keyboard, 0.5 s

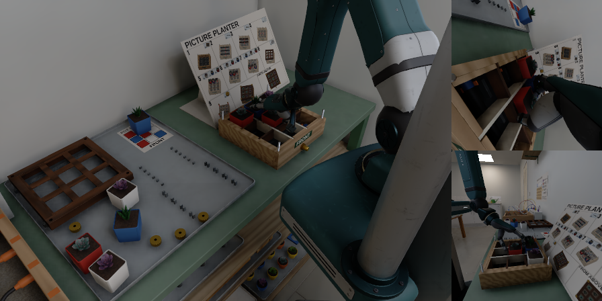R 165 651 917, 30 87 39, -77 -1 64, 78, tips 15 34 122, 27 143 97, 4 110 125. Base. Camera 730, -1 65 76, 100 1 0

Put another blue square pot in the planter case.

> a4 r6 w3 i10 e1 j4 thumb 0 -2 1
